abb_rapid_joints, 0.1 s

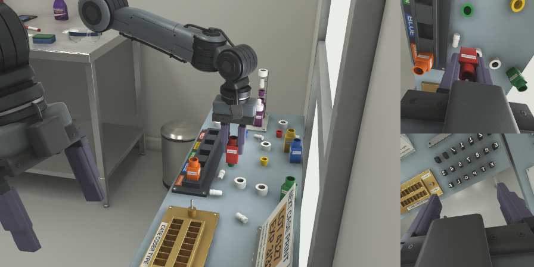R joints -19 -4 4 127 9 -87 -14, 379 -275 272, 34 0 -94, 0 -100 0, 94. L joints -11 1 5 94 -15 -82 116, 355 265 94, 0 -1 -100, 96 27 0, 27. Torso joints 758. Base. Camera 713 -544 586, -43 78 -46, 87 49 1
T_ROB_R: MoveAbsJ [-19.2,-3.8,4.4,126.8,8.6,-87.3,-14.4], vmax, fine, tool0;
T_ROB_R: g_MoveTo 94.0;
T_ROB_L: MoveAbsJ [-11.4,0.8,5.1,93.5,-14.8,-81.8,115.7], vmax, fine, tool0;
T_ROB_L: g_MoveTo 26.6;
Set_torso [758.1];
Set_base [0.0,0.0,0.0];

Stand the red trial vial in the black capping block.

T_ROB_R: MoveAbsJ [-19.3,-3.8,4.4,126.8,8.6,-87.3,-14.3], vmax, fine, tool0;
T_ROB_L: MoveAbsJ [-14.8,1.5,13.8,96.6,-34.0,-81.2,101.9], vmax, fine, tool0;
T_ROB_L: g_MoveTo 21.6;
Set_base [0.0,-0.1,0.0];
